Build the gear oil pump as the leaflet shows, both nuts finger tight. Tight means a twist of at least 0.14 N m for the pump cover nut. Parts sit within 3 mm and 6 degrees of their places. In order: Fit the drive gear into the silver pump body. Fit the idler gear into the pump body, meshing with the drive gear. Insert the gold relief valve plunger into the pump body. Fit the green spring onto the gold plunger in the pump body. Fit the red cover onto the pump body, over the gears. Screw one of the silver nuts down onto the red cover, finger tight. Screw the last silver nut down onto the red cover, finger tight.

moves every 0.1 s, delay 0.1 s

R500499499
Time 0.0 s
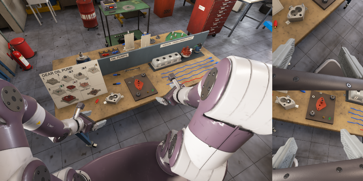C553 R536636350474574563574473562094e535537277 L446661327536573558585500447094e430551281

B501497503
L500499499 B504490511
B509480522
B514470534
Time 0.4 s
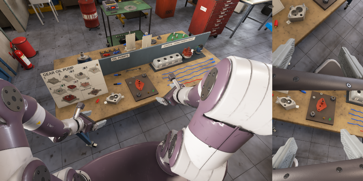C552 R536635350474573563574473562094e535537277 L447661327536573558585500447094e431551282

R504502504 B518460544
B522452553
B525446560
B528442565
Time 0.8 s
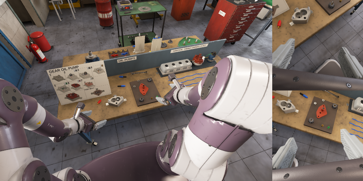C553 R536636350474573563574473562094e535537278 L446660327536573558585501447094e430550281

B530439569
B531437571
B530438571
B529440567
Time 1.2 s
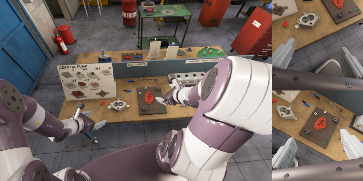C553 R535636350474574563574473562094e532537274 L446661327536573558585500447094e428550280

B527444563
B524449557
B520456550
B516464540
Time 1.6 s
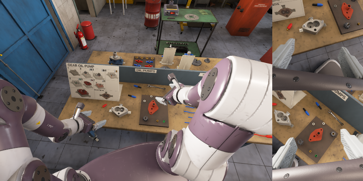C553 R535636350474574562574474562094e532537274 L446661326536574558585501447094e427550279

B512473530
B508483519
hold
hold
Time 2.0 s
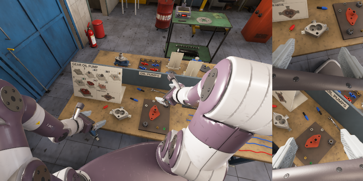C553 R535636350474574562574474562094e533537275 L445661326536574557585500447094e428550279

hold
hold
hold
hold
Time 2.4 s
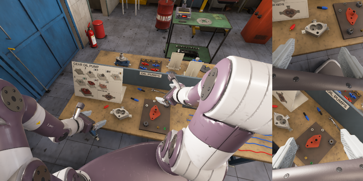C553 R536636350474574563574473562094e535537278 L446661327536573558585500447094e431550281

hold
hold
hold
R495511497499499501472
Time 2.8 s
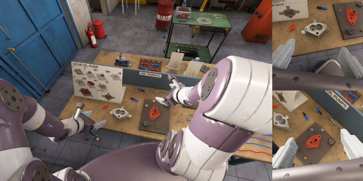C553 R535636350474574563574473562094e534537277 L446661327536573558585500447094e430550280

R492525496498498503500
R488537496498497504500e515513538
R485545495497497504500e519519550
R484550494496497505500
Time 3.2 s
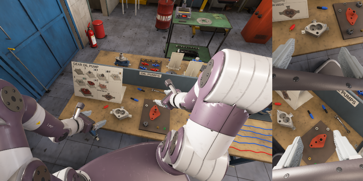C553 R532647349469574560573478565066e538540286 L446660327536573558585500447094e430550281

R483552493496496505500
R483552492496496505500
R482552492496496505500
R482551492496496505500
